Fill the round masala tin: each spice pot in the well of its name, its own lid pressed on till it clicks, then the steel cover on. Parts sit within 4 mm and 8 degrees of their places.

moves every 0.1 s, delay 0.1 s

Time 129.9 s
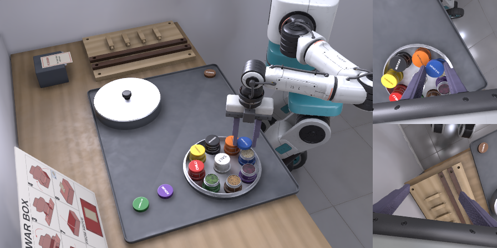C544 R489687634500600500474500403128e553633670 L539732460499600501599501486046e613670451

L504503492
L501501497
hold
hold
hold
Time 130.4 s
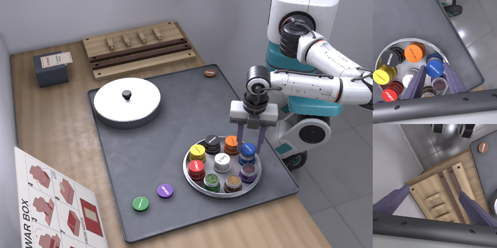C544 R488687634500600500474500403128e553633670 L540733458500600500599500486046e615671452

hold
L499499501
hold
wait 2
L500506500
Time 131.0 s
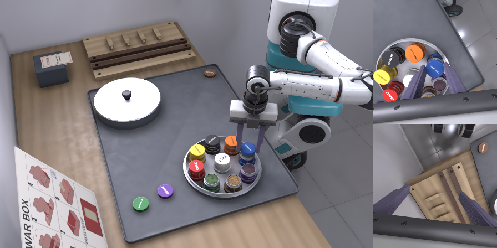C544 R488687634500600500474500403128e553633670 L540733458500600500599500486046e614670451

L500512500
L500512500
L500508500
L500504500
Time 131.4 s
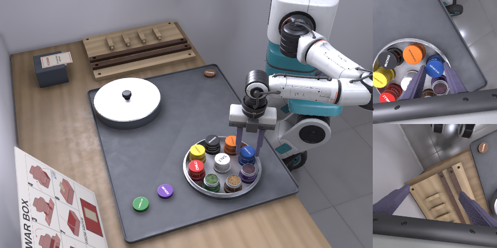C544 R489687634500600500474500403128e553633670 L540737458500600500599500486046e615671452

hold
hold
L500502501500500500512
hold
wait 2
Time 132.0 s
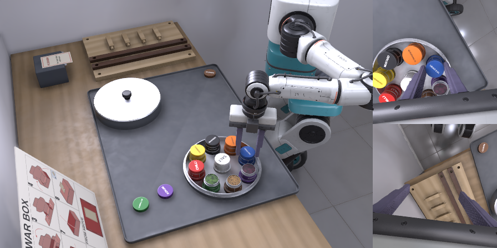C544 R489688634500600500474500403128e553633670 L540737458500600500599500486058e615671452

L500496500
L500489500
L500488500500500500466
L500494500
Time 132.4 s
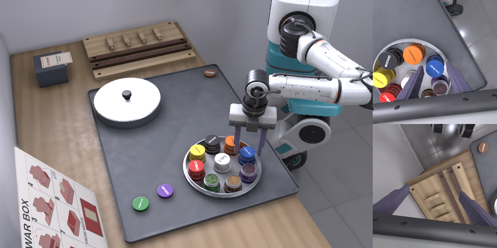C544 R488687634500600500474500403128e553633670 L540735458500600500599500486058e615670452

hold
L500500500
hold
hold
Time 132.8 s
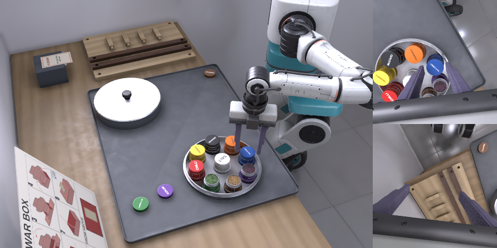C544 R488687634500600500474500403128e553633670 L539734458500600500599500486024e614670452

hold
hold
L500502500
L500505500
L500508500e501503500
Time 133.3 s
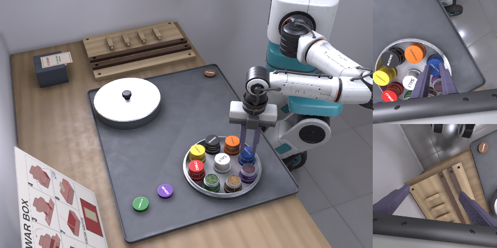C544 R489687634500600500474500403128e553633670 L540734458500600500599500486024e615670452

L500509500e501504500
L500513500e501503500
L500516500501500499500e498503499
L500517500
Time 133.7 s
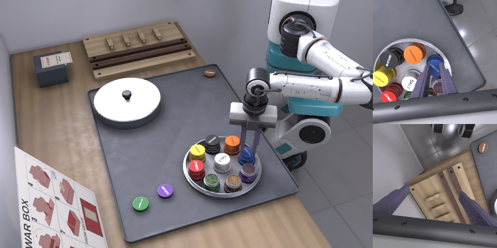C544 R489687635500600500474500403128e553633670 L540735458499600499599501486024e614671451

hold
hold
hold
hold
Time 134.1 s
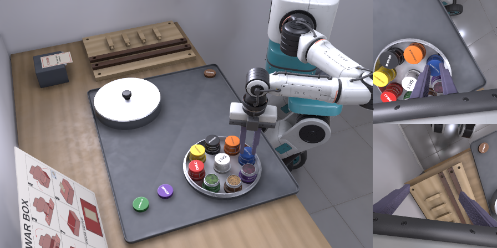C544 R489688635500600500474500403128e553633671 L540735458500600499599500486024e614671451

L500495500501500500534
L500473500
L500453499e494496498
L501451501e494490498
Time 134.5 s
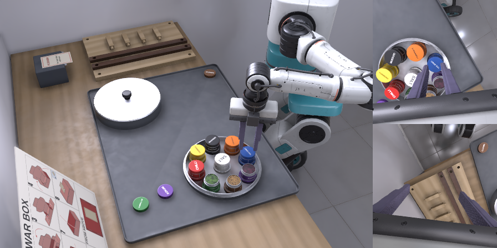C544 R489687634500600500474500403128e553633670 L540721458499600500599501486058e613670451

L500471501e495489499
L499490500e496494499
Le499497500
hold
